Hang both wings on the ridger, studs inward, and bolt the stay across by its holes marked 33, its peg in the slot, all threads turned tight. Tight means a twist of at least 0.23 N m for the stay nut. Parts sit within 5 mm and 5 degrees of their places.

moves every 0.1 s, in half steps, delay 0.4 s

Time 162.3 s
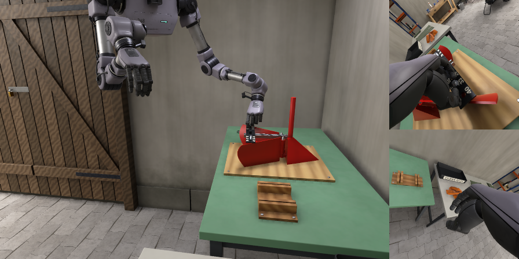C517 R457532459500600500562500421027t515526625i522568626m505568625r487568621l467569609e408529534 L571599572500600502528498596011t515472609i523435610m505456571r489460563l473463558e521524641

L499498502500398496500
L496500503502398496500
L496500500501400498500
L496500500501394498500
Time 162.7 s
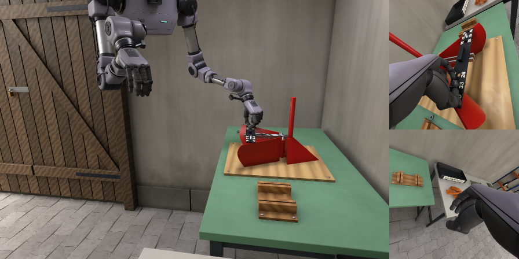C517 R457532459500600500562500421027t515526625i522568626m505568625r487568621l467569609e408529534 L571599573498600500449499586011t515472609i523435610m505456574r489460566l473463559e502527646

L496500500503390499500
L496500498503388499500
L497498496504388497500
L496498498503388499500
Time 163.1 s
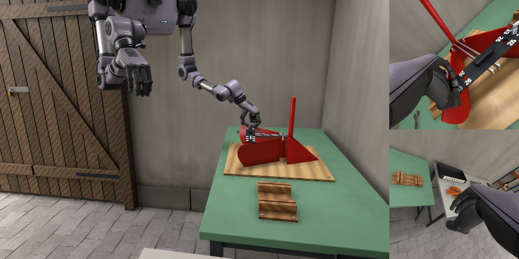C517 R457532459500600500562500421027t515526625i522568626m505568625r487568621l467569609e408529534 L570599574499600499402499518011t515472609i523435610m505456574r489460566l473463560e488531630

L496498498503390499500
L497498496504390502500
L496498494504392502500
L500496496502408501500
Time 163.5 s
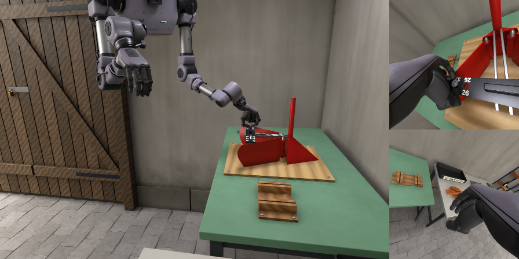C517 R457532459499600500562500421027t515526625i522568626m505568625r487568621l467569609e408529534 L570599574500600499415499447011t515472609i523435610m505456574r489460566l473463560e491531616

L498498499502430501500
L498498499502460501500
hold
L499500502501498503500
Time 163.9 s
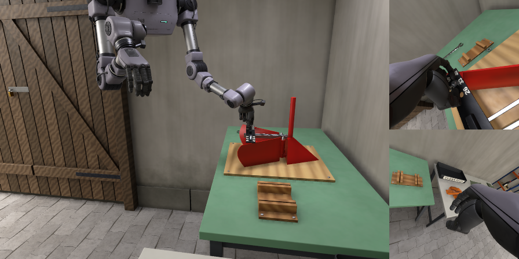C517 R457532459500600500562500421027t515526625i522568626m505568625r487568621l467569609e408529534 L569599573500600499481499402011t515472609i523435610m505456574r489460566l473463560e505526599

hold
hold
hold
Li500501500
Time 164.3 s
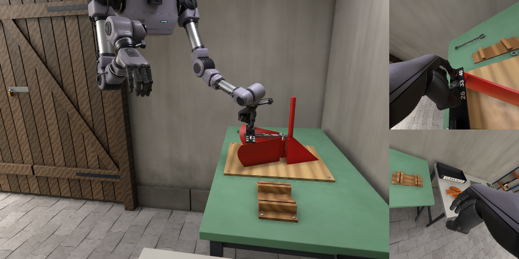C517 R457532459500600500562500421027t515526625i522568626m505568625r487568621l467569609e408529534 L569598572501600500514500401011t515472609i523435610m505456574r489460566l473463560e512523594

L500500500500504500500t500497500i499504500
L500500500500510500500t500495500i499505500
L500500500500526500500i499505500
L499500502500542500500i499505500
L501500503500564500500t501501499i500502499
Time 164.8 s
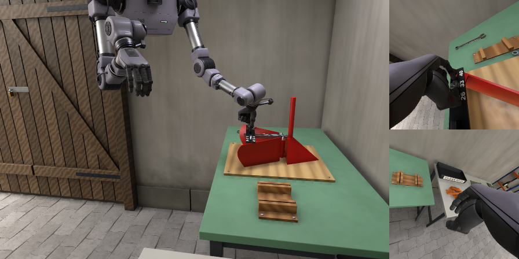C517 R457532459500600500562500421027t515526625i522568626m505568625r487568621l467569609e408529534 L569598573500600500514500401010t515472609i522435610m505456574r489460566l473463560e512523594

L501500503500584500500t501497497i500505496m500500498r500500498l500500498
L501502503498594499500t501492496i499508495m500500497r500500497
L501502503498598499500t500491496i499509495m500500497r500500497l500500497
L502500501499600497500t501491497i499509496m500500497r500500497
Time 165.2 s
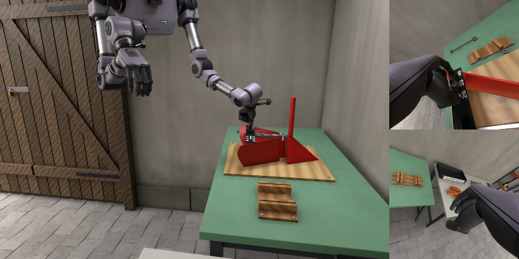C517 R457532459500600500562500421027t515526625i522568626m505568625r487568621l467569609e408529534 L569598573500600500489500401005t515468609i522440611m505456574r489460566l473463560e506526598

L502500501498600499500m500500497r500500497l500500498
L504500502500602500500i499510495m500500497r500500497l500500498
L504502502498600499500t502491496m500500497r500500497l500500498
L502502501498600499500
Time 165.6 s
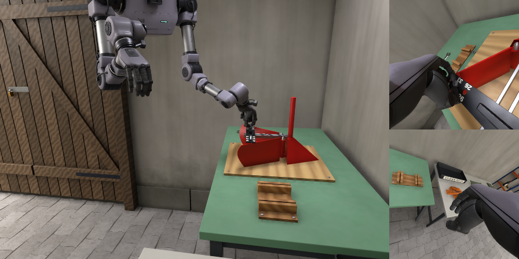C517 R457532459500600500562500421027t515526625i522568626m505568625r487568621l467569609e408529534 L569599574499600500433499426004t515468608i522441609m505456571r489460563l473463557e495530609

L502502501498602499500m500500497r500499498l500499498
L503502499497600501500
L503502499499602502500m500500497r500499498l500499498
L501502498499600502500
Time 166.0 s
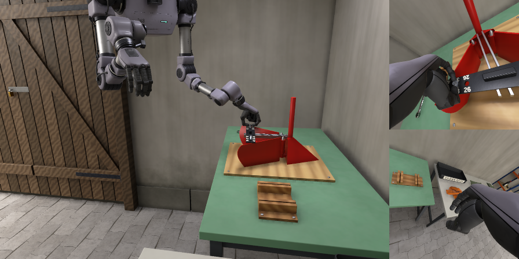C517 R457532459500600500562500421027t515526625i522568626m505568625r487568621l467569609e408529534 L570598574500600501400500502003t515467608i522441610m505456567r489460559l473463554e488531630

L501502498499602502500
L499502497499602502500m500499499r500498499l500499499
L499502497498602504500
L499500497498604504500
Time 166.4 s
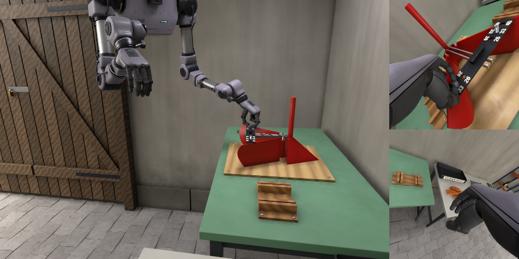C517 R457532459500600500562500421027t515526625i522568626m505568625r487568621l467569609e408529534 L571598573500600501429499571003t515467608i522441610m505456564r488459557l473461552e498528643

L497500496498604504500
L497500496500604504500
L496500498501602503500
L496500498501600503500
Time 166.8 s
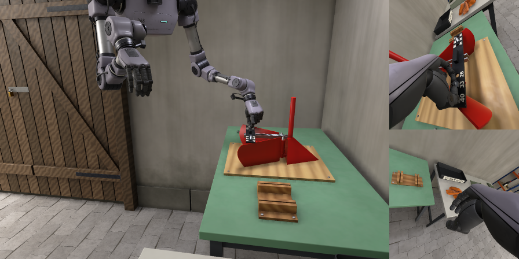C517 R457532459500600500562500421027t515526625i522568626m505568625r487568621l467569609e408529534 L571599572501600501488499599004t515467608i522441610m505455562r488457556l472461551e512525646

L496500498501600503500
L496500500501604503500
L496500500501602503500
L496500500504602502500
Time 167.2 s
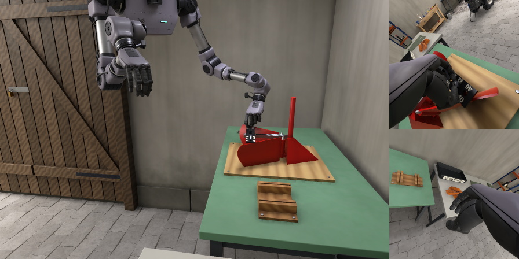C517 R457532459500600500562500421027t515526625i522568626m505568625r487568621l467569609e408529534 L571599572501600500561499579004t515467608i522441610m505455562r488457556l472460551e526523632

L496500500504600502500
L496498500502586501500
L497498501502568501500
L497498501502538501500
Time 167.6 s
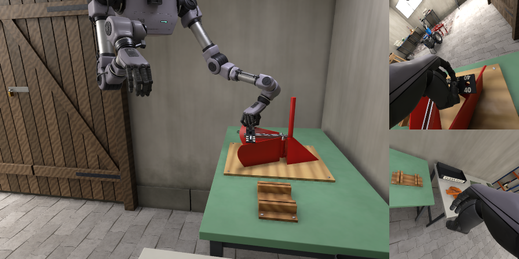C517 R457532459499600500562500421027t515526625i522568626m505568625r487568621l467569609e408529534 L570599572501600499599499515004t515467608i522441610m505455562r488457556l472460551e532519609

L498498499502512501500
hold
hold
hold
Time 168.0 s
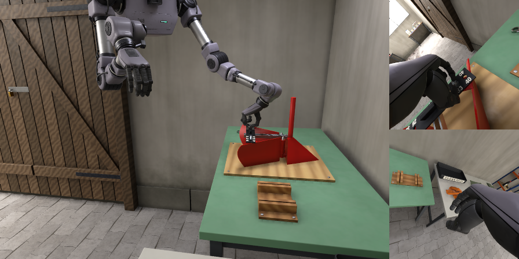C517 R457532459499600500562500421027t515526625i522568626m505568625r487568621l467569609e408529534 L569599572500600499586500449004t515467608i522441610m505455562r488457556l472460551e529516594

hold
hold
hold
hold
L501500498500498500500t501495498i500505497
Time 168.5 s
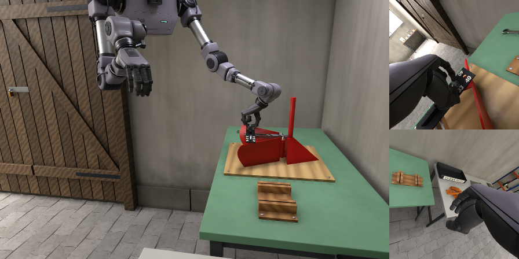C517 R457532459500600500562500421027t515526625i522568626m505568625r487568621l467569609e408529534 L569598572500600500585500447004t515468608i522442610m505455562r488457556l472460551e529516594

L501500498500494500500t500500499i500501500
L501500498500482500500t500501500i500499500
L501502498500466500500
L503502499501436498500t500502501i500499500
L504502500501410498500t500502500i500499500
L506500501498396499500t500505500i500496500
L504500500497390501500i500496499
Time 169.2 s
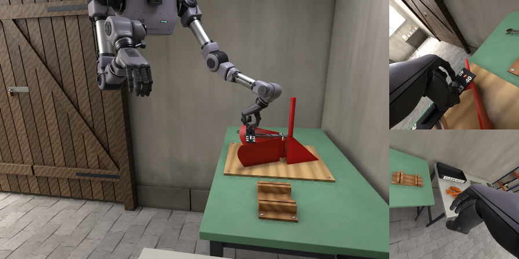C517 R457532459500600500562500421027t515526625i522568626m505568625r487568621l467569609e408529534 L569599571500600500590500456005t515468608i522440610m505455562r488457556l472460551e530516595

L504500502497390501500t500502500
L504500502497390501500i500498500m500501505r500502504l500501503
L503500504497388501500t501499500m500501506r500501505l500501504
L502500505498388499500m500500506r500501505l500501505
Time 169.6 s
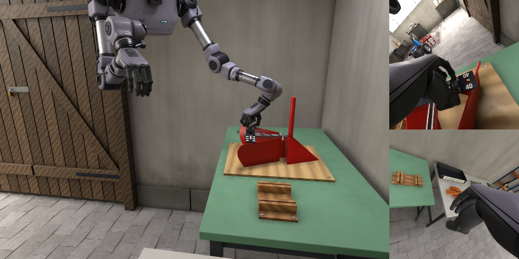C517 R457532459500600500562500421027t515526625i522568626m505568625r487568621l467569609e408529534 L570599571501600501599499512009t515471608i522438610m505455562r488457556l472460551e532519607

L500500504498388499500m500500506r500501505l500501505
L498500504496390498500i500501500m500500505r500501505l500501504
L498500504496392498500m500501504r500501504
L500500504499394497500l500500501
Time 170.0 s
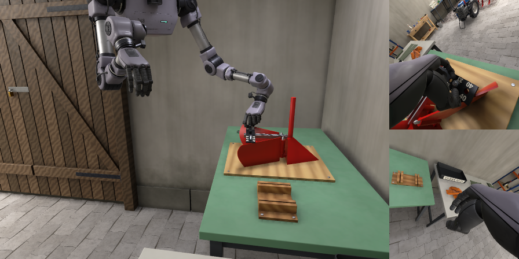C517 R457532459500600500562500421027t515526625i522568626m505568625r487568621l467569609e408529534 L571599571500600501558499581012t515473608i523434610m505456566r488458559l473461554e526523632

L501500503499398497500
L496500503499398497500
L495500502502398496500
L495500502502396496500
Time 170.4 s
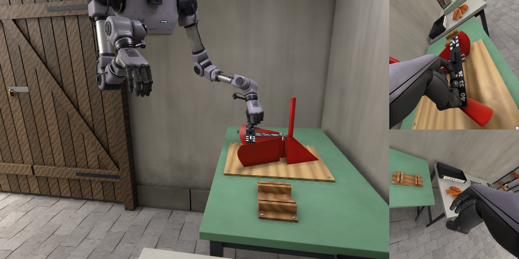C517 R457532459500600500562500421027t515526625i522568626m505568625r487568621l467569609e408529534 L571599573499600501469499595011t516472608i523435610m505457573r489460566l473463559e505527646

L496500498502396496500
L497500501503394499500
L496498498503392499500
L496498498504388497500
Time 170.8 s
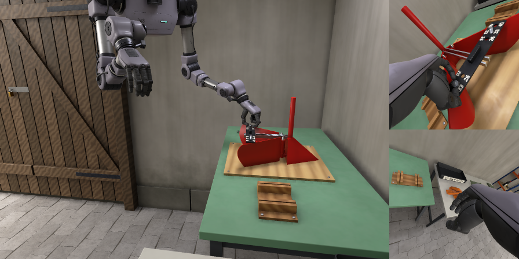C517 R457532459500600500562500421027t515526625i522568626m505568625r487568621l467569609e408529534 L571599574498600500416499555011t516472608i522435610m505457574r489460566l473462559e493530640

L496500498504388497500
L496500498503390499500
L497498496502390501500
L497498496502390501500
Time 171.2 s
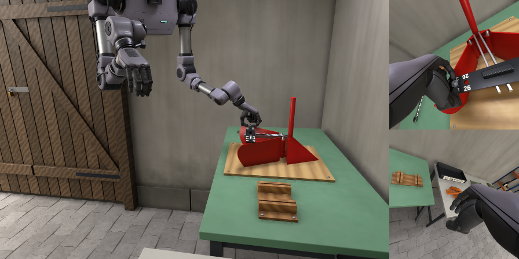C517 R457532459499600500562500421027t515526625i522568626m505568625r487568621l467569609e408529534 L570599574499600499402498478011t516472608i522435610m505457574r489460566l473462559e488531623

L497498496504398502500
L499496497504416502500
L500496500502444501500
L498498499501474503500
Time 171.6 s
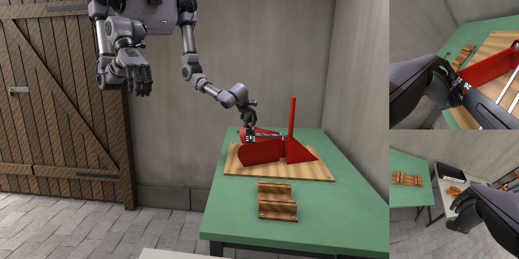C517 R457532459500600500562500421027t515526625i522568626m505568625r487568621l467569609e408529534 L569599573500600499451499413011t516472608i522435610m505457574r489460566l473462559e498529605

hold
L500500500
hold
hold
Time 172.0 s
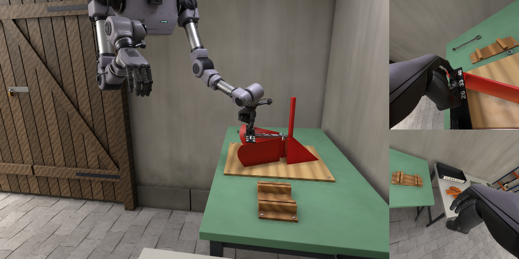C517 R457532459500600500562500421027t515526625i522568626m505568625r487568621l467569609e408529534 L569599572501600500511499401011t516472608i522435610m505457574r489460566l473462559e512523595

L500500500500504500500t500499501i500502500
L500500500500510500500t500496501i500505500
L499500502500524500500t500496500i500505500
L501500503500542500500t500496500i500505500
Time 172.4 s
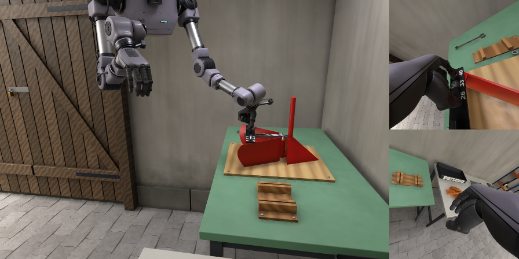C517 R457532459500600500562500421027t515526625i522568626m505568625r487568621l467569609e408529534 L569599572500600500514500401011t516472608i522435610m505457574r489460566l473462559e513523594

L501500503500564500500i500500499
L501502503500584500500t500500499i500502499
L501502503498594499500t501496497i500507496m500500498r500500498l500500499
L501502503499598497500t501491495i499512494m500500497r500500497l500500497
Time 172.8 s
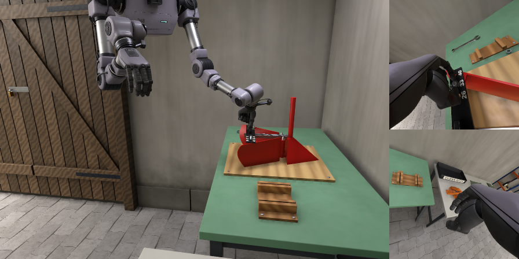C517 R457532459500600500562500421027t515526625i522568626m505568625r487568621l467569609e408529534 L569599573499600500496500400005t516469609i522440610m505457574r489460566l473462559e509525596

L502500501499600497500t501489495i499512494m500500497r500500497
L502500501500600500500t502488495i499512494m500500497r500500497l500500498
L502500501500600500500m500500497r500500497l500500498
L502502501498600499500m500500497r500500497l500500498
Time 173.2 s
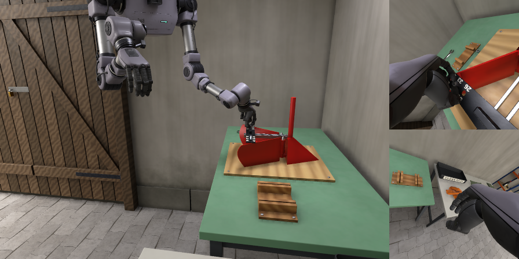C517 R457532459500600500562500421027t515526625i522568626m505568625r487568621l467569609e408529534 L569599573499600500442499419004t516468608i522441609m505457573r489460565l473462559e499529605

L502502501498600499500i499512493m500500497r500499497l500500498
L502502501497600501500
L503502499499600502500m500500497r500499497l500499498
L503502499500598500500
